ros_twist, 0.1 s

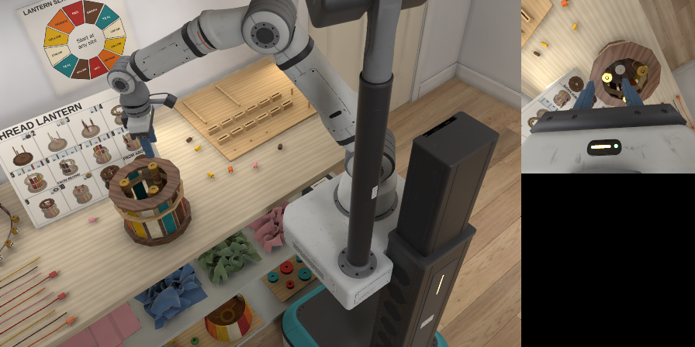R 455 402 250, 0 0 -100, -86 51 0, 50. Base. Camera -519 619 1092, 61 -33 -72, -56 -83 -9

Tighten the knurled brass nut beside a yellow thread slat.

twist: {linear: {x: -0.145, y: -0.145, z: 0.082}, angular: {x: 0.00, y: 0.00, z: 0.00}}
gripper: {position: 0.050}
cmd_vel: {linear: {x: 0.000, y: 0.000}, angular: {z: 0.00}}
